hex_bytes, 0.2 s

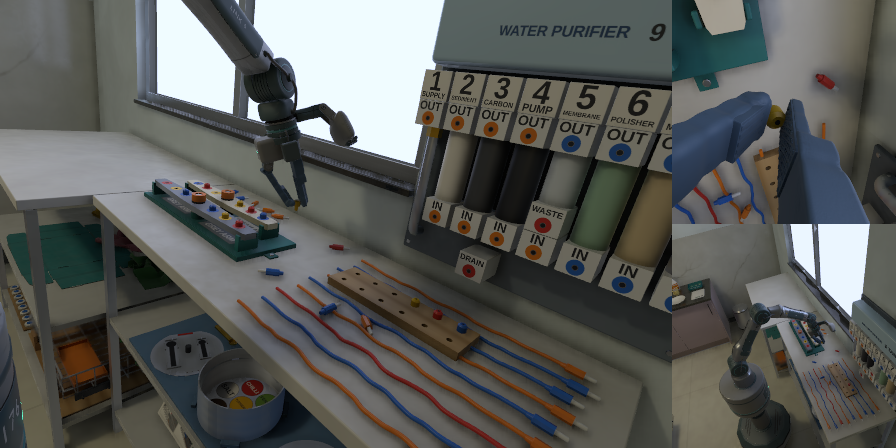R -45 234 799, 33 94 10, 88 -34 33, 12. Base. Camera 1197, 5 33 94, 99 -15 0

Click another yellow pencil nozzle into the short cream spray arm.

A716D07697DF84F6D7EBC800800800
